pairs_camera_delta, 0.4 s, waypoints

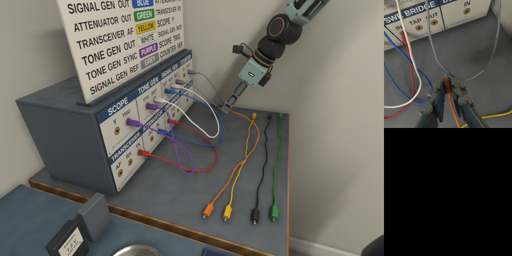R 122 -75 775, -42 64 64, 41 -49 77, 14. Camera 440, -3 -86 -51

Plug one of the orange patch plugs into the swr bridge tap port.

position x=-103 y=+20 z=+30 rotation rx=+0.0 ry=-4.1 rz=-2.0 grip=-14
